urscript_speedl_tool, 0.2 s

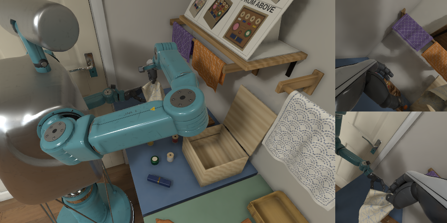R -55 477 730, -3 100 9, -31 -9 95, 0, tips 16 46 121, 21 57 125, 4 54 123. L -97 667 868, 82 0 -57, -57 1 -82, 60, tips 15 -10 124, 21 -84 125, 4 -84 125. Base. Camera 807, 1 67 75, 100 -2 0

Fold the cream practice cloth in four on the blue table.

speedl(in_tool([0.000, 0.000, 0.000, 0.00, 0.00, 0.00]), a=5) # right
rq_move(255) # right
set_thumb([0.000, 0.000, 0.000]) # right
set_index([0.000, 0.000, 0.000]) # right
set_middle([0.000, 0.000, 0.000]) # right
speedl(in_tool([0.010, -0.003, 0.025, -0.13, 0.02, -0.04]), a=5) # left
rq_move(96) # left
set_thumb([0.000, 0.000, 0.000]) # left
set_index([0.000, 0.000, 0.000]) # left
set_middle([0.000, 0.000, 0.000]) # left
set_base([0.000, 0.000, 0.00])
